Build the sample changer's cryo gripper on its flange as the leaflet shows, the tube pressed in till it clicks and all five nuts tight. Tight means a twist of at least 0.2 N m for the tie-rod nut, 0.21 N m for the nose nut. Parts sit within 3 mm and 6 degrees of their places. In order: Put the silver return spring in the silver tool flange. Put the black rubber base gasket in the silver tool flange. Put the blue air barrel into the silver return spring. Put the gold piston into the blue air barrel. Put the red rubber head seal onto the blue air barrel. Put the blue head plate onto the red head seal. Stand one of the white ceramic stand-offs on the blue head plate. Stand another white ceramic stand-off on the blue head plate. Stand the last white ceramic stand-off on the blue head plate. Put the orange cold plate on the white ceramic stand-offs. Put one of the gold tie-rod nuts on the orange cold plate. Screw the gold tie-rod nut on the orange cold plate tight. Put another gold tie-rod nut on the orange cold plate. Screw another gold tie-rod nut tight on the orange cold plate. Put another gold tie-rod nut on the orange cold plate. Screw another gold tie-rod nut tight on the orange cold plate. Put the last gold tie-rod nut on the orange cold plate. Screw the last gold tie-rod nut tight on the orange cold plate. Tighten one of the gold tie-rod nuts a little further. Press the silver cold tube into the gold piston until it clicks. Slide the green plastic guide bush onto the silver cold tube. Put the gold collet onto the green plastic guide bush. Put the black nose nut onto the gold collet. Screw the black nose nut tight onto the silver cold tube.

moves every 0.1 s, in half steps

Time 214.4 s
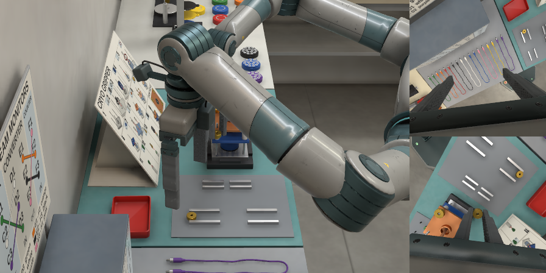C535 R510765626500600499412500453024e558694697 L493696491500600500534500594128e559667453

R505438597502458500500
R505450579502466500500
R504464558502476500500
R503478534500486500500
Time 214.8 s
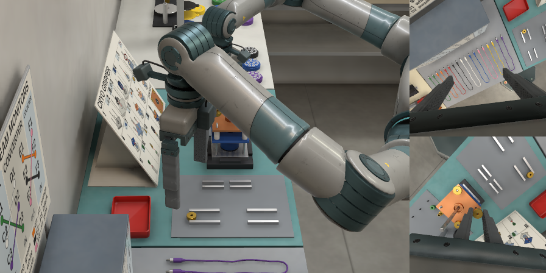C535 R510756640500600500424500435024e564691706 L493696491500600500534500594128e559667453

hold
hold
hold
hold
R502510502
